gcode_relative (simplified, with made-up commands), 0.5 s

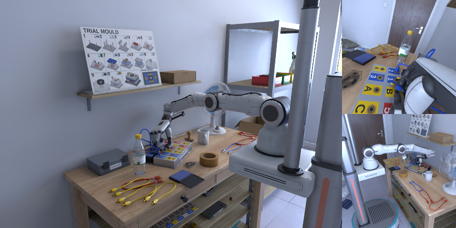R 687 48 44, -35 15 -92, -3 98 18, 13, tips 25 42 155, 24 91 156, 9 62 105, -14 57 94, -30 56 85. Base. Camera -311 1085 641, 65 -71 -25, -74 -67 0

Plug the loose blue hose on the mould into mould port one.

G91 G1 X1.3 Y-0.5 Z0.1 A0.0 B0.0 C0.0 S6.6
M100 (thumb) 2.6 11.6 -2.9
M100 (index) 0.1 -2.9 0.1
